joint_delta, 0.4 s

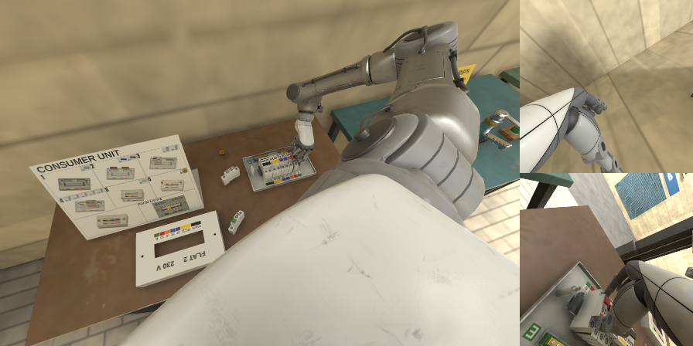R joints 28 83 -64 95 122 -71 -161, 369 -496 80, 21 33 -92, -89 45 -4, 24, tips 14 21 134, 17 75 135, 7 48 67, -11 46 60. L joints -25 54 74 123 -95 52 -87, 378 538 671, 84 -53 7, -54 -84 7, 104, tips 9 10 133, 25 -112 135, 6 -113 135, -11 -113 131. Torso joints 932. Base. Head -43 58. Camera 101 -47 756, 38 -36 -85, -69 -73 0

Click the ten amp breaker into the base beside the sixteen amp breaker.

R520474485451518464486485t501530492i503472491m500500500r500500500 L500493495502499497495500 T505 B500500500
